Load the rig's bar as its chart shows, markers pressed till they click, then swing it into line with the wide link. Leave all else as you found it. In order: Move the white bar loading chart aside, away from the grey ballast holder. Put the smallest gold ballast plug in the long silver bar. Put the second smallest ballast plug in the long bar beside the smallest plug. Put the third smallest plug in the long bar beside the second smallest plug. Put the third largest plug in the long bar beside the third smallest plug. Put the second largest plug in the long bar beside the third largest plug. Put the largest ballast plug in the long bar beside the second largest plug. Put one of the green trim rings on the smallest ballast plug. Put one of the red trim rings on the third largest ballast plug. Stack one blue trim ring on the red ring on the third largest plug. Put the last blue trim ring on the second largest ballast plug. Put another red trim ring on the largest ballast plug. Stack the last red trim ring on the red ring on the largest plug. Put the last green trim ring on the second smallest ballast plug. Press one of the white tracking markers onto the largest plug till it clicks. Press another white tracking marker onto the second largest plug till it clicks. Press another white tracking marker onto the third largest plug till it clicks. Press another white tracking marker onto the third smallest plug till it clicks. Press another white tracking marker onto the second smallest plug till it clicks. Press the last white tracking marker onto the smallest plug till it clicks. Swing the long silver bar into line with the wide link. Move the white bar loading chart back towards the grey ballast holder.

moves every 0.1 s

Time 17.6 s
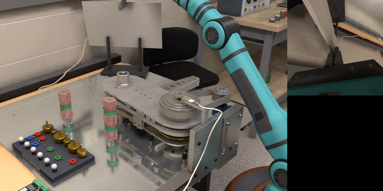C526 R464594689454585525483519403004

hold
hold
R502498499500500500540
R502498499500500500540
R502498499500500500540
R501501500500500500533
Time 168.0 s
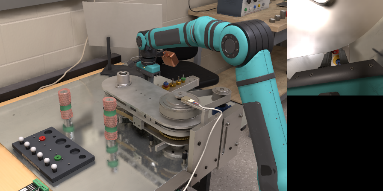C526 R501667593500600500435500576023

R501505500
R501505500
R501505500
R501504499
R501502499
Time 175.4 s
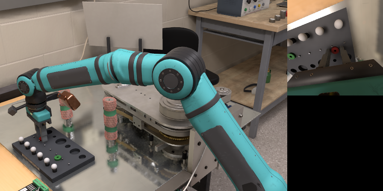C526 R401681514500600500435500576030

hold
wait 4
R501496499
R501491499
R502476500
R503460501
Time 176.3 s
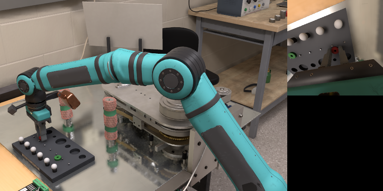C526 R401679514500600500435501576023

R506443503
R510432506
R517427511
R524427517
R532433523
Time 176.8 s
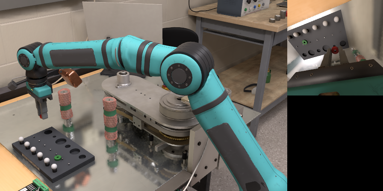C526 R405655518500600500435500576023

R538438528
R545445533
R550453537
R555461540
R558469542
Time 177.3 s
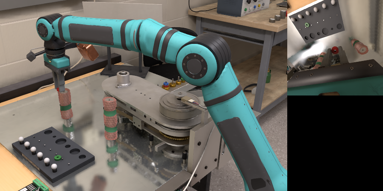C526 R421635531500600499435500576023

R561475544
R562481545
R563487546
R564491546
R564495547
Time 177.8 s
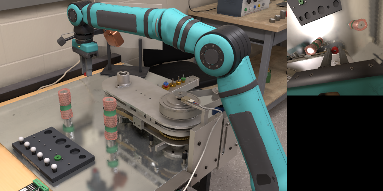C526 R444628549500600499434501576023

R564496547
R564497547
R564498547
R564498546
R564498546
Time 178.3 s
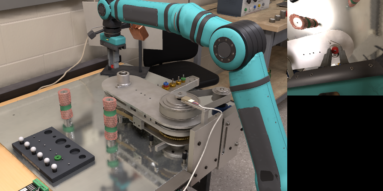C526 R468628568500600499434501576023

R564498547
R563501547
R561510545
R556523540
R545541532
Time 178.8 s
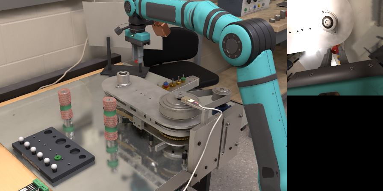C526 R491630586500600499435501576023

R533556523
R522565515
R514566509
R508557504
R504544501
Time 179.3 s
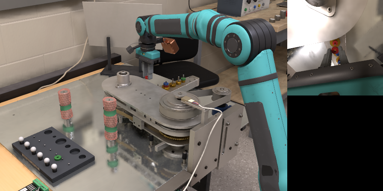C526 R500654593500600499435501576023

R503528500
R502515500
hold
hold
hold
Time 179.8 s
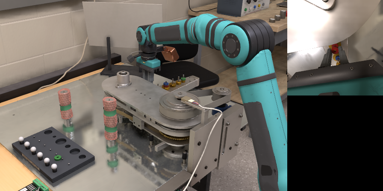C526 R501661593500600500435500576023

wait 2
R501499499
R501500499
R501501499
R501503499
R501504499
R501505499
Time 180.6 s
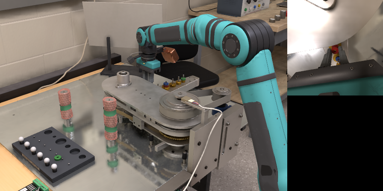C526 R501662593500600500435501576023

R501506499
R501506499
R501506500
R501506500
R501506499
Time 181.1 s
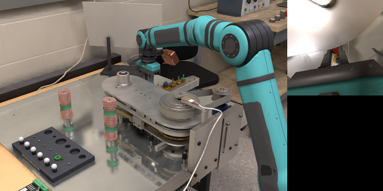C526 R501665593500600500435501576023

R501506499
R501505499
hold
hold
hold
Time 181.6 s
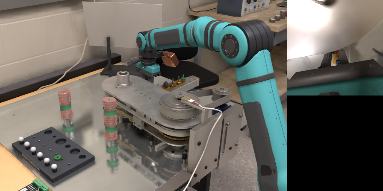C526 R501667593500600500435500576023

R501499500500500500510
R501499500500500500508
hold
hold
R501497499
R501495499
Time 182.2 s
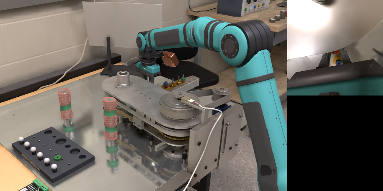C526 R501668593500600500435501576031

R500485499
R500469499500501501500
R499451497500503501500
R498437495500506500500
R494429489500508500500
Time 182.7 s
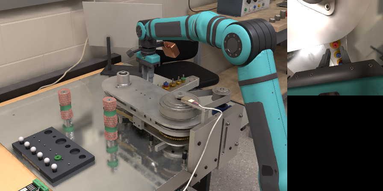C526 R500653592500600500437500578031

R488428482500509500500
R480434471500510500500
R472446459500510500500
R465462450500510500500
R460478443500509500500
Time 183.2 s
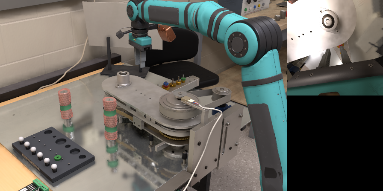C526 R490631579500600500448500586031

R457488439500509500500
R456495437499510500500
R455498436499510501500
R455498436499510501500
R455499436500510501500
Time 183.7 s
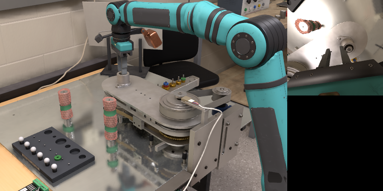C526 R475630557500600500459500591031

R454498436500510501500
R454499436500509500500
R454501436499509500500
R455502436499509500500
R455504436499510501500
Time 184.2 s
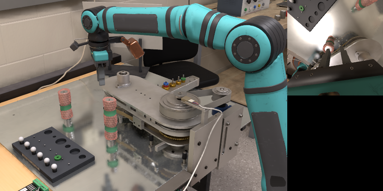C526 R455631530500600500473500596031

R455507436499510501500
R455511437499510501500
R456516438499510500500
R457522439500510500500
R459529441500509500500
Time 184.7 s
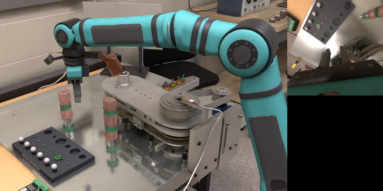C526 R438636506500600500486500599031

R461536444500509501500
R465545450499509501500
R469554456499510501500
R475561465499510501500
R482565474500510500500
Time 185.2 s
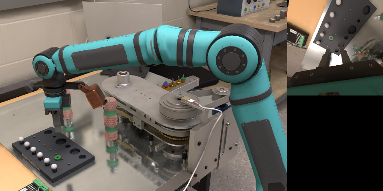C526 R426656488500600500499500600031

R489561483500508500500
R494549490
R498535495500503501500
R500520498
R501510498
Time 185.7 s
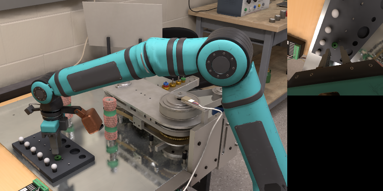C526 R423673485500600500505500600031

R501503499
hold
hold
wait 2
R501501500
R501505500
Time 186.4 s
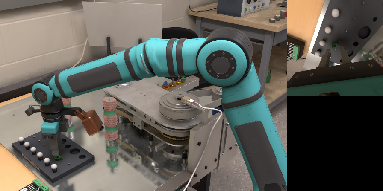C526 R423674485500600500506500600031

R501512500
R501518500
R501519499
R501516499
hold
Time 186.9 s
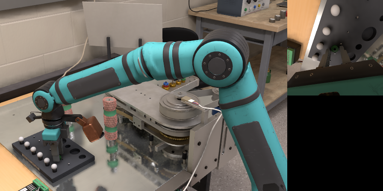C526 R423680485500600500506500600031

R501504500
R501501500
hold
R501499499500500500469
hold
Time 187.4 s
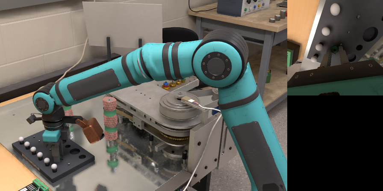C526 R423681485500600500506500600023

hold
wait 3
R501496500
R501491500
R501476500500499500500
R502460500500498500500
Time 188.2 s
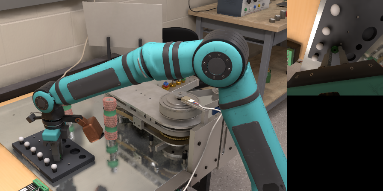C526 R423680485500600500505500600022

R506443502500496500500
R511433504500494500500
R520429509500493500500
R529432514500493500500
R542445521500493500500
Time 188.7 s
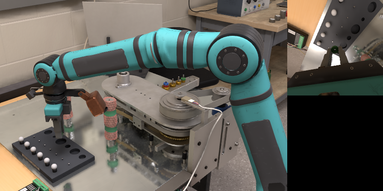C526 R428656487500600500498500600022

R553459526500493500500
R562475531500492500500
R567487533500492500500
R569494535500492500500
R570497535501493499500
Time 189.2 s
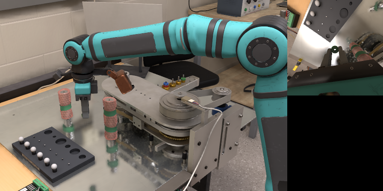C526 R450645499499600499488501599022

R571498536501493499500
R571498535501493499500
R571498536501492500500
R571499535501492500500
R571499536501492499500
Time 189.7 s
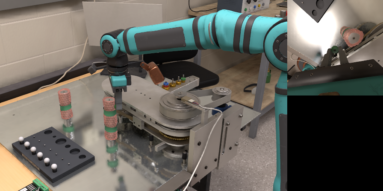C526 R474645512499600499478500598022

R571499536501493499500
R570499538500493499500
R568499539500493499500
R565499544500493499500
R560499549501492499500
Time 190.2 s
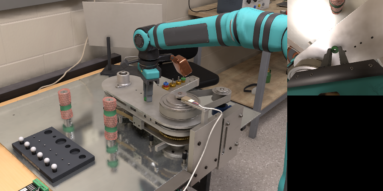C526 R503645529499600499468501595022

R554499556501492500500
R548499562501492500500
R541499567501493500500
R534499571501493499500
R528499574501493499500
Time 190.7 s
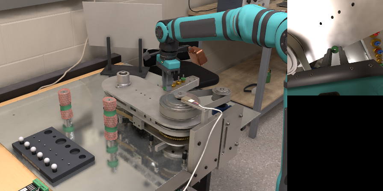C526 R520645553499600499458500591022

R524499575501492499500
R522500576501492500500
R521500577501492500500
R520500577501493500500
R520499577501493500500
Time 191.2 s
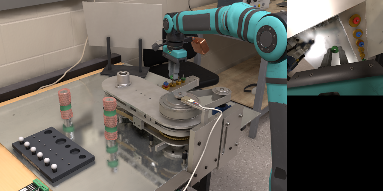C526 R528645582500600499449501586022

R520499576501493500500
R520500576501493500500
R520503575501493500500
R519509573500492500500
R517524563500492500500
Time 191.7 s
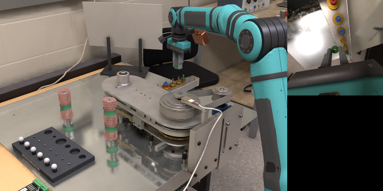C526 R535646611500600499440500580022

R514537550500493500500
R510541532501495500500
R506536517
R503524506
R502515502
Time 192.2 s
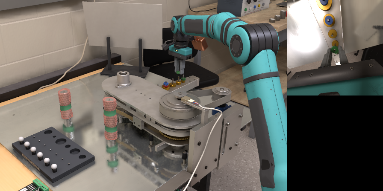C526 R538659625500600500435500576022

R501507500
hold
hold
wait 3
R501500500
R501501500
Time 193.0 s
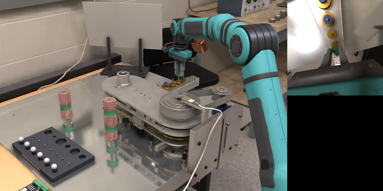C526 R538662625500600500435500576022

R501503500
R501505499
R501505499
R501506499
R501505499
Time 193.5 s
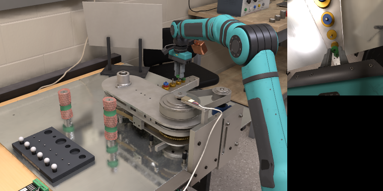C526 R538664625500600500435500576022

R501506499
R501506499
R501506499
R501505500
R501505500
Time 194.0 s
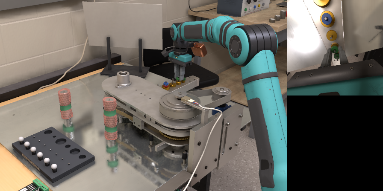C526 R538667625500600500435500576022

R501505500
R501506499
R501506499
hold
R501502499
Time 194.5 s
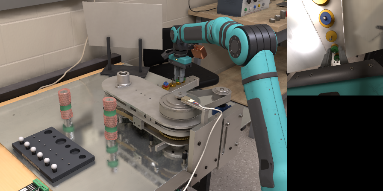C526 R538670625500600500435500576022

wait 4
R501500500
hold
hold
R501500499500499500510
R501500499500500500509
hold
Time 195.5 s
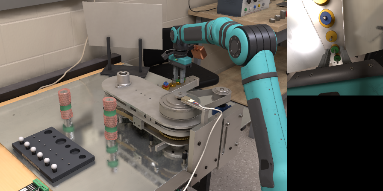C526 R538670625500600500435500576031

R501499499500500500500
R501497500
R501495500
R501485500
R501470499
R498452497
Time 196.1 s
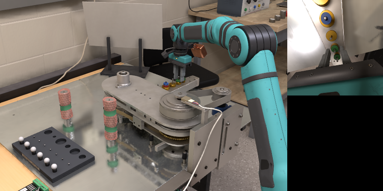C526 R538667625500600499435500576031

R493438495
R482435489500500500497
R469439482
R456452475
R446467469
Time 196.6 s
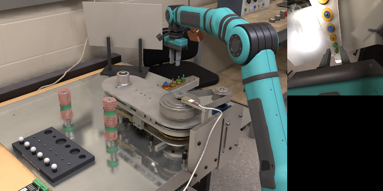C526 R530645621500600500435500576028

R439481464
R436490463
R434495462
R434498462
R433499461
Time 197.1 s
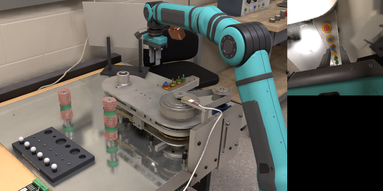C526 R506640607501600500435500576028

R433499461
R433498461
R433498461
R433498461
R433499462
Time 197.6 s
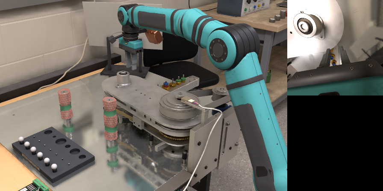C526 R479640591501600500435500576028

R433499462
R434498462
R434498460
R434498460
R435499458
